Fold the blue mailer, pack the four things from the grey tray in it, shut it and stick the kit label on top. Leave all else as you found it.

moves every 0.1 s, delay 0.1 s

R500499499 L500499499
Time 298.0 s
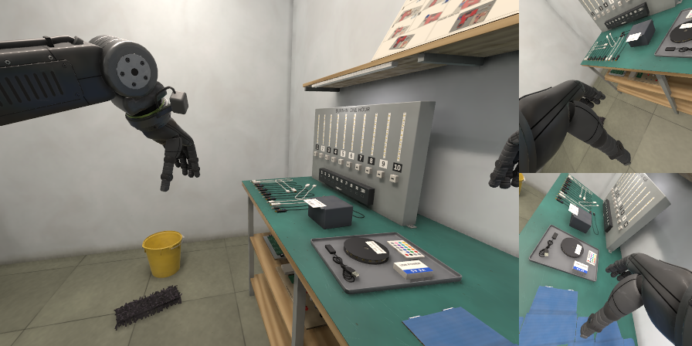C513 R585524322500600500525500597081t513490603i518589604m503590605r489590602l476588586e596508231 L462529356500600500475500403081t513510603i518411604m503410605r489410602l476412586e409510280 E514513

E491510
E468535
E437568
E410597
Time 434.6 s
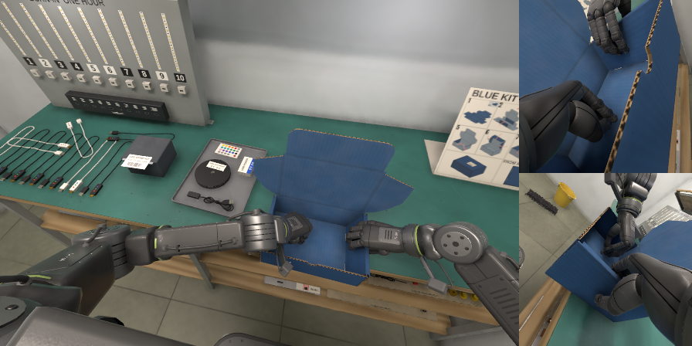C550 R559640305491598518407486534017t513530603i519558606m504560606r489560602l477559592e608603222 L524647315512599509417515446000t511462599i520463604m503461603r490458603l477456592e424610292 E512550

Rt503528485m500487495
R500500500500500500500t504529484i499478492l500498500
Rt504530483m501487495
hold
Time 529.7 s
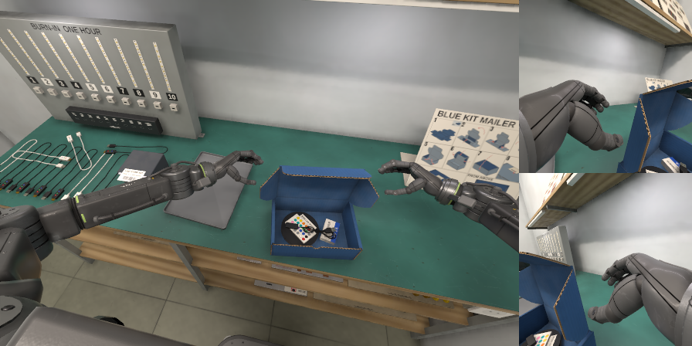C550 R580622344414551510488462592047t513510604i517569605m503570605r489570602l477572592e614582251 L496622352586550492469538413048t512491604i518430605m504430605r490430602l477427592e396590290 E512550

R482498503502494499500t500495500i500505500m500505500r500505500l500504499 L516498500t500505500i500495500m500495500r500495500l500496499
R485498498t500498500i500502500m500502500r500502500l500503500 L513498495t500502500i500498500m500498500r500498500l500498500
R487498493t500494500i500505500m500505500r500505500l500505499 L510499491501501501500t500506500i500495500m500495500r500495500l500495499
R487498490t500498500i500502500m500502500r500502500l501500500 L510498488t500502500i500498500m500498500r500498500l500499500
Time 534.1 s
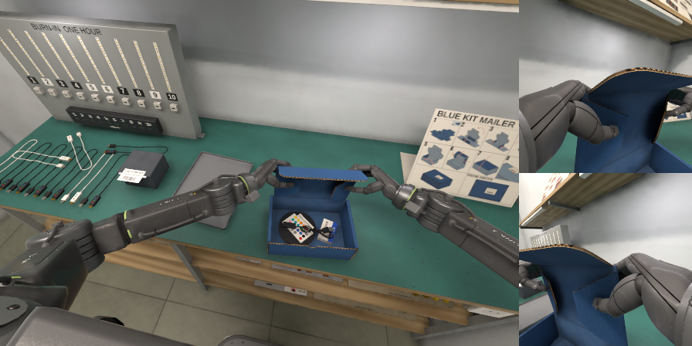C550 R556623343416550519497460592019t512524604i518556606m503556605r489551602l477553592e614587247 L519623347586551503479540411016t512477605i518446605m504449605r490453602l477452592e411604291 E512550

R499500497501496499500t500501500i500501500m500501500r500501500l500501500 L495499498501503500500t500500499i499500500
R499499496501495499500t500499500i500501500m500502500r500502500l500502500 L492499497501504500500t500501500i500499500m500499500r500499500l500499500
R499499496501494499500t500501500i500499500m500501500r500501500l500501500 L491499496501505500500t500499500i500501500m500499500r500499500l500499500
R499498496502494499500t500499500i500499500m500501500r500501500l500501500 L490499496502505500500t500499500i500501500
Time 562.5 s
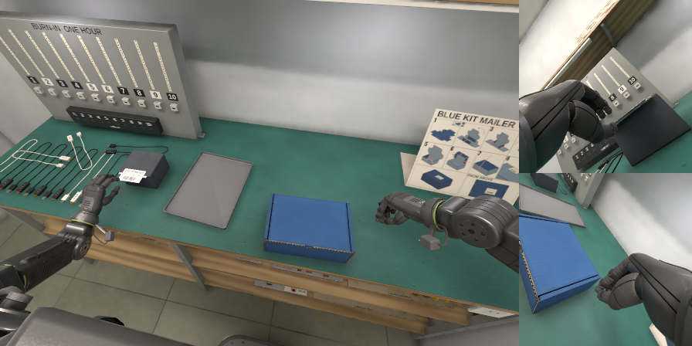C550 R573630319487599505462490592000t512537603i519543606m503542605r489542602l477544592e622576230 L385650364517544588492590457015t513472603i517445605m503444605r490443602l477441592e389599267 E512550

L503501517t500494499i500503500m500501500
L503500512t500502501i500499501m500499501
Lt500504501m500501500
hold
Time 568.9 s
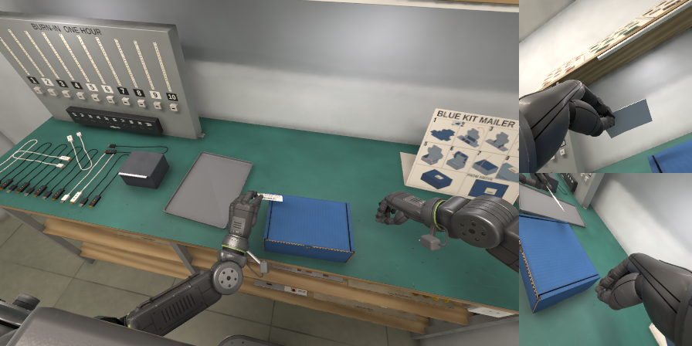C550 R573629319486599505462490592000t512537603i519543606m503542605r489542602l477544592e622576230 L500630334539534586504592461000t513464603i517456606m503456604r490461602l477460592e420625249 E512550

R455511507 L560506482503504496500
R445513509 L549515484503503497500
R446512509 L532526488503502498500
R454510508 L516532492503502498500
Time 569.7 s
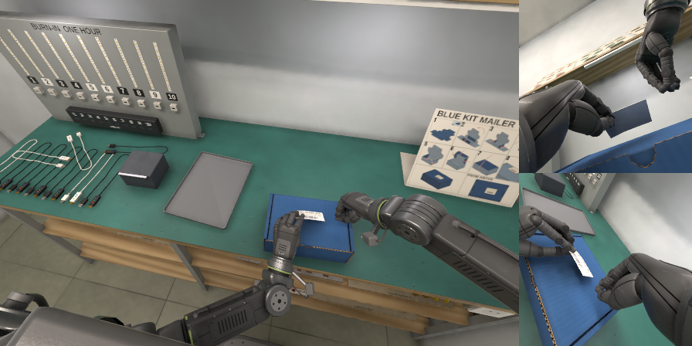C550 R550636323487599505462490592000t512537603i519543606m503542605r489542602l477544592e613591242 L525641326544528585509593465000t513464603i517456606m503456604r490461602l477460592e441629252 E512550

L498510494495500501500
L498507495496500501500
L498504497
R499499500
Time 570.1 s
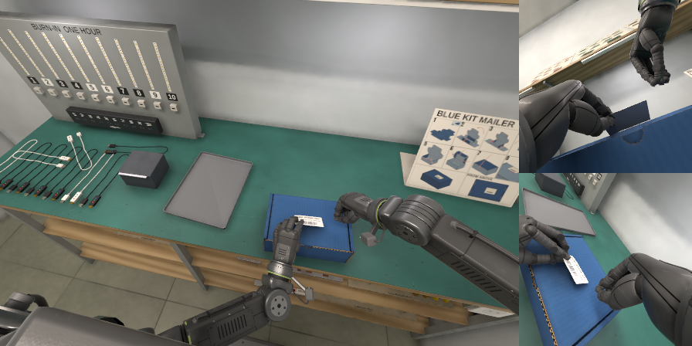C550 R550636324486599505462490592000t512537603i519543606m503542605r489542602l477544592e612591242 L525645324544533584507591460000t513464603i517456606m503456604r490461602l477460592e441629250 E512550

hold
hold
hold
hold
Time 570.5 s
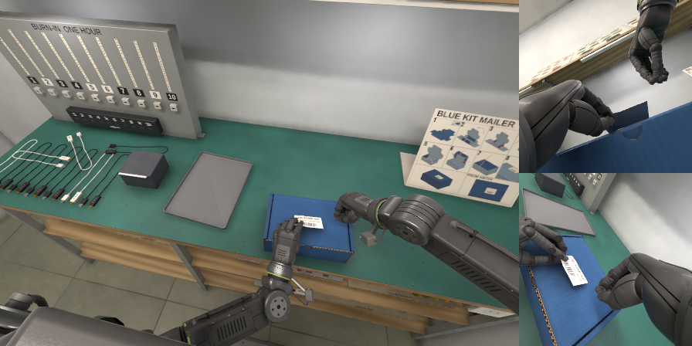C550 R550636324486599505462490592000t512537603i519543606m503542605r489542602l477544592e612591242 L525645324544534583507591459000t513464603i517456606m503456604r490461602l477460592e441629249 E512550

R498499499
R497500500 L498499500t505482492i499517492m501505498
hold
hold
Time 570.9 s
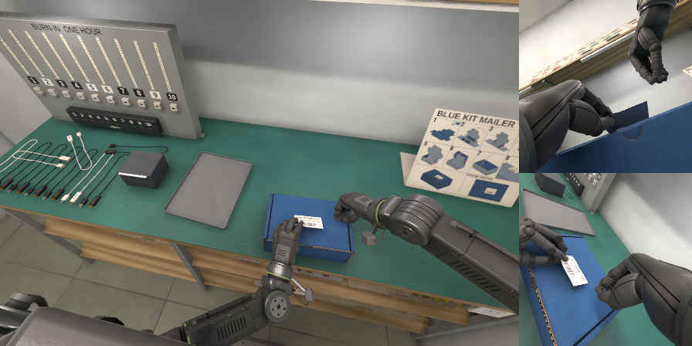C550 R550636324486599505462490592000t512537603i519543606m503542605r489542602l477544592e612592242 L525645324544534583507591459000t513464603i517456606m503456604r490461602l477460592e441629249 E512550

R499499499
hold
hold
R488503502
R477507504
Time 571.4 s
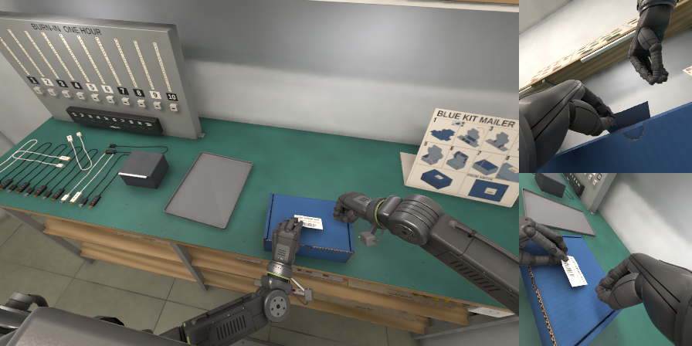C550 R549636324486599505462490592000t512537603i519543606m503542605r489542602l477544592e612592242 L524645324544534583507591459000t514464604i517457606m504456605r490461602l477460592e441629249 E512550

R466510507
R462512508e477520520
R461513508e475519520
R464514507
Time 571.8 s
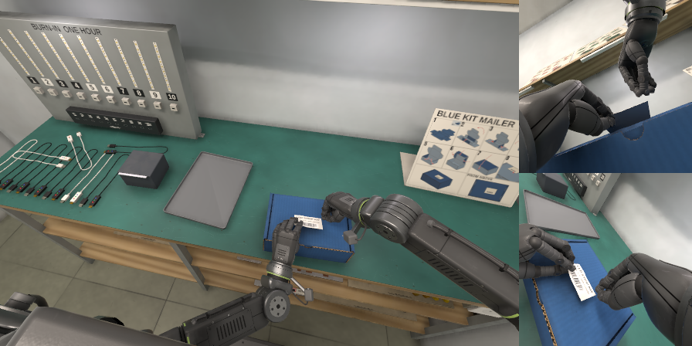C550 R541639326486599505462490592000t512537603i519543606m503542605r489542602l477544592e607597247 L524645324544534583507591459000t514464604i517457606m504456605r490461602l477460592e441629249 E512550

R473516504
R483518502 Lt503486494i499512495m500504498
R492517500 L499499499t501495498i500504498m500502499
R497514500 L499498499t500501500i500499500m500499500r500499500l500499500
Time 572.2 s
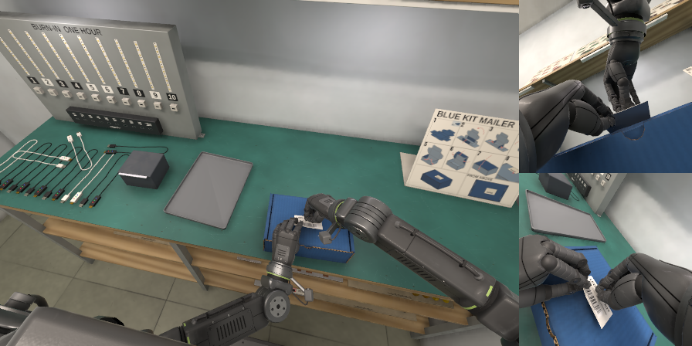C550 R532644328486599505462490592000t512537603i519543606m503542605r489542602l477544592e600602251 L525645324544534583507591459000t513464604i517457606m503456605r490461602l477460592e441629249 E512550

R499511499t500504499i499496499m500498499 L499497499t500501500i500499500m500498500r500498500l500498500
R500508499t501505498i499495498 Lt500502500i500498500m500498500r500497500l500497500
R500507499t501507498i499494498 Lt500502500i500497500m500497500r500497500l500497500
R500506499t501508497m500499500 L499498499t500504500i500494500m500495500r500494500l499495500
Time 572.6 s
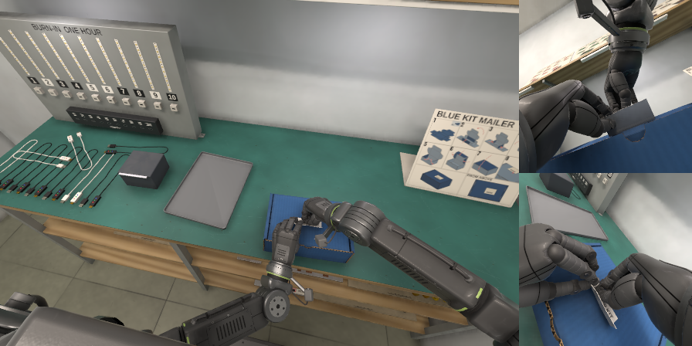C550 R531648329486599506462489592000t512538603i518543606m503541604r489542602l477544592e599604251 L524645324544534583507591459000t513467604i517455606m503454605r490459602l477458591e441629250 E512550

Rt502509497i499493497 Lt500505500i500494500m500497500r500490500l499491500
Rt502510497i499493497m500499500 Lt499505500i500496500r500492500l500493500
Rt502511496i498492497m500498500 Lt499504500m500499501r500495500l500494500
Rt503512495i498491496 L500500500t499504500
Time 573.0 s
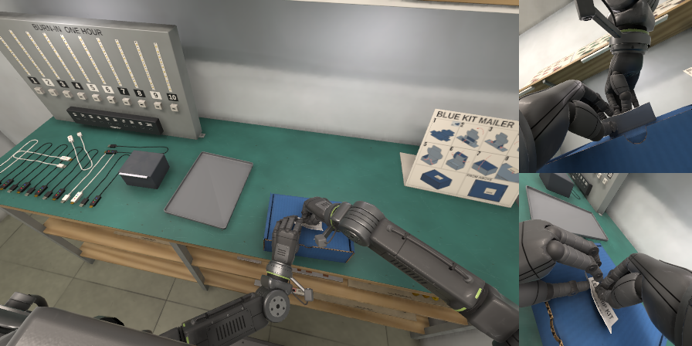C550 R531648329486599506462489592000t512539603i518543605m503540603r489542602l477544592e599604252 L524645324544534583507591459010t513472604i517449606m503450605r490450602l476450591e441629250 E512550

Rt503513495 Ll500498500
Rt503514494i499490496
Rt503515493i499489495m501497499
Rt504515492i499488495
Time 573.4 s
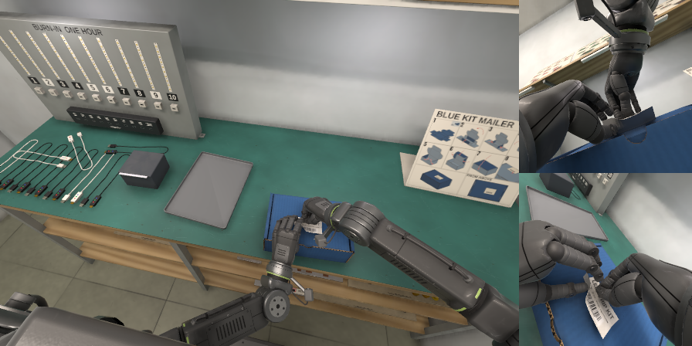C550 R531648329486599506462489592000t511540603i517543606m503540603r489542602l477544592e599604252 L524645324544534583507591459013t512475604i517449606m503449606r490449602l477447591e441629250 E512550

Rt504516492i499487494m501496499 L501500501t500500501
Rt504517491i500486494
Rt504518491
Rt505520489i502484493m501495498 L500500501t501499500
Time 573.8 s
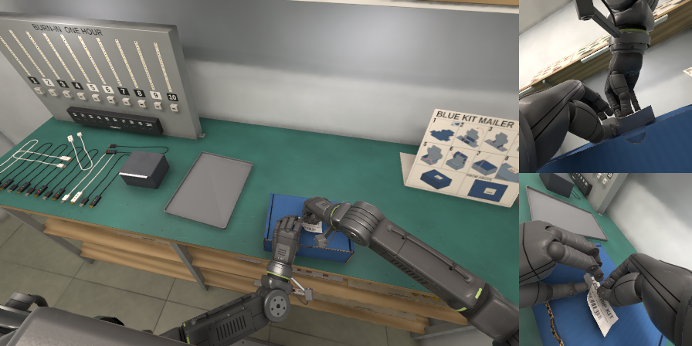C550 R531648329486599506462489592000t511540603i514544606m503540604r489542602l477544592e599604252 L525645324544534583507591459013t512475605i517449606m503449606r490449602l477447591e441629250 E512550

Rt503512494i503489496m500498500
Rt502503498i502494498m499500501 Lt500498500
Rt501497500i500498500m499502502
Rt500498500 Lt500499500
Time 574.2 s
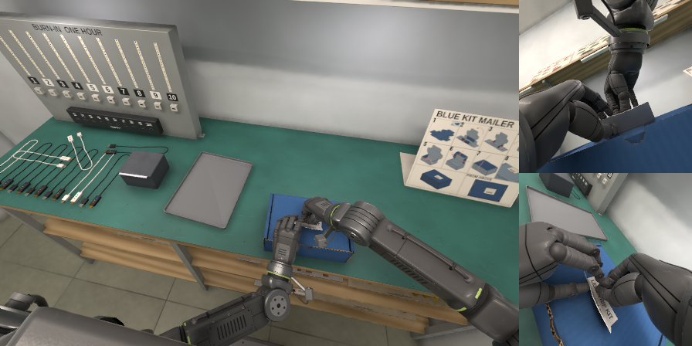C550 R531648329486599506462489592000t512540602i518543606m503540603r489542602l477544592e599604252 L525645325544534583507591459013t513474605i517449606m503449606r490449602l477447591e441629250 E512550

hold
Ri500499500
Rt500500499
Rm499503502
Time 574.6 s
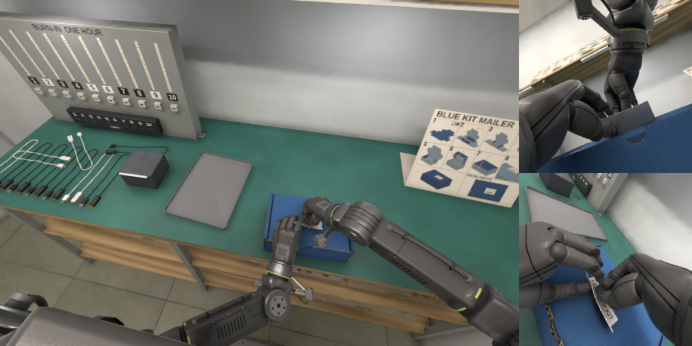C550 R531648329486599506462489592000t512537603i518543606m503540603r489542602l477544592e599604252 L525645325544534583507591459012t513473605i517449606m503449606r490449602l477447591e441629250 E512550

hold
hold
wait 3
L499500497
L499500493
